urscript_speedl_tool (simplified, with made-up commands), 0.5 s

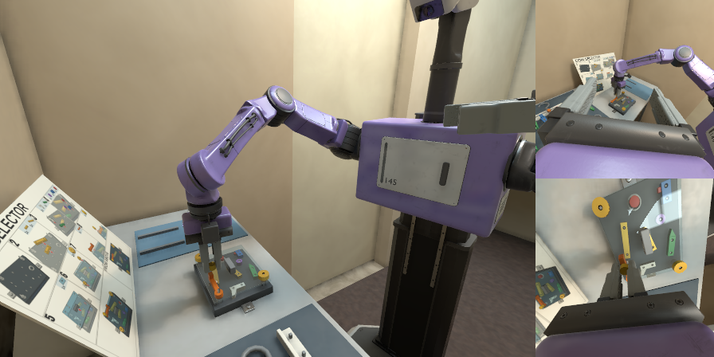R -131 347 475, 0 100 1, 93 -1 36, 15. L 232 27 309, -89 9 45, 45 3 89, 94. Base. Camera 429, -1 31 95, 100 2 0

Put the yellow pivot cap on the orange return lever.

right: speedl(in_tool([-0.057, 0.008, 0.029, 0.00, -0.01, 0.05]), a=5)
right: rq_move(255)
left: speedl(in_tool([0.000, 0.000, 0.000, 0.00, 0.00, 0.00]), a=5)
left: rq_move(0)
set_base([0.000, 0.000, 0.000])
